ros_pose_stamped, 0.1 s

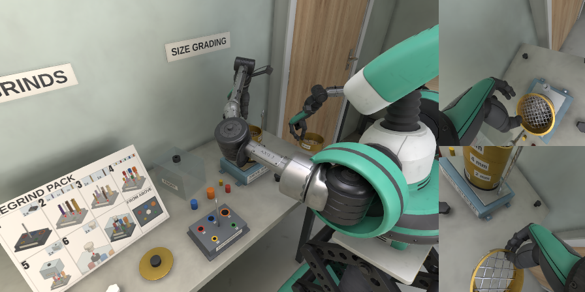R 440 -226 105, -28 -8 -96, 91 28 -29, 0, tips 15 40 124, 23 53 125, 6 55 125, -10 43 56, -22 42 51. L 579 5 254, -27 15 -95, -87 39 31, 45, tips 15 -17 124, 23 -77 125, 6 -77 125, -10 -40 66, -21 -40 59. Base. Camera -70 622 712, 66 -49 -56, -63 -78 -5
right_pose: {position: {x: 0.4401, y: -0.2264, z: 0.1051}, orientation: {x: -0.588, y: -0.796, z: 0.117, w: 0.089}}
right_gripper: {position: 0.0000}
right_thumb: {thumb_x: 0.0146, thumb_y: 0.0399, thumb_z: 0.1239}
right_index: {index_x: 0.0232, index_y: 0.0529, index_z: 0.1251}
right_middle: {middle_x: 0.0060, middle_y: 0.0546, middle_z: 0.1247}
right_ring: {ring_x: -0.0100, ring_y: 0.0431, ring_z: 0.0558}
right_little: {little_x: -0.0217, little_y: 0.0418, little_z: 0.0510}
left_pose: {position: {x: 0.5789, y: 0.0047, z: 0.2542}, orientation: {x: 0.534, y: -0.831, z: -0.138, w: 0.072}}
left_gripper: {position: 0.0447}
left_thumb: {thumb_x: 0.0149, thumb_y: -0.0171, thumb_z: 0.1243}
left_index: {index_x: 0.0233, index_y: -0.0767, index_z: 0.1251}
left_middle: {middle_x: 0.0064, middle_y: -0.0768, middle_z: 0.1251}
left_ring: {ring_x: -0.0099, ring_y: -0.0401, ring_z: 0.0659}
left_little: {little_x: -0.0212, little_y: -0.0396, little_z: 0.0592}
base: {forward: 0.0000, left: 0.0000, turn_left: 0.000}

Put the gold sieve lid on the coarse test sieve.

right_pose: {position: {x: 0.4403, y: -0.2172, z: 0.1177}, orientation: {x: -0.588, y: -0.795, z: 0.119, w: 0.089}}
right_thumb: {thumb_x: 0.0171, thumb_y: 0.0558, thumb_z: 0.1179}
right_index: {index_x: 0.0214, index_y: 0.0448, index_z: 0.1224}
right_middle: {middle_x: 0.0055, middle_y: 0.0474, middle_z: 0.1217}
right_ring: {ring_x: -0.0101, ring_y: 0.0434, ring_z: 0.0556}
right_little: {little_x: -0.0213, little_y: 0.0418, little_z: 0.0510}
left_pose: {position: {x: 0.5657, y: 0.0408, z: 0.2907}, orientation: {x: 0.553, y: -0.820, z: -0.130, w: 0.068}}
left_gripper: {position: 0.0479}
left_thumb: {thumb_x: 0.0149, thumb_y: -0.0148, thumb_z: 0.1243}
left_index: {index_x: 0.0232, index_y: -0.0781, index_z: 0.1250}
left_middle: {middle_x: 0.0065, middle_y: -0.0783, middle_z: 0.1251}
left_ring: {ring_x: -0.0100, ring_y: -0.0399, ring_z: 0.0651}
left_little: {little_x: -0.0207, little_y: -0.0393, little_z: 0.0595}
